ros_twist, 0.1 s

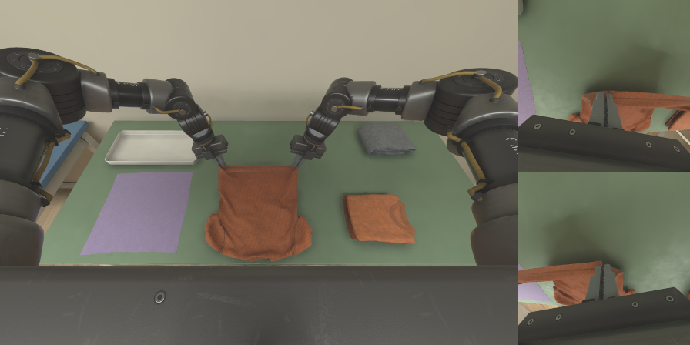R 529 -142 115, -12 27 -96, -4 -96 -26, 3. L 530 140 115, -12 -27 -95, 3 -96 27, 3. Base. Head 0 57. Camera 120 0 699, 54 0 -84, 0 -100 0

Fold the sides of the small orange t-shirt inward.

right_twist: {linear: {x: 0.103, y: -0.002, z: -0.109}, angular: {x: -0.09, y: -0.12, z: -0.01}}
right_gripper: {position: 0.000}
left_twist: {linear: {x: 0.100, y: -0.004, z: -0.109}, angular: {x: 0.13, y: -0.11, z: 0.00}}
left_gripper: {position: 0.000}
cmd_vel: {linear: {x: 0.000, y: 0.000}, angular: {z: 0.00}}
head: {pan: 0.00, tilt: 0.00}
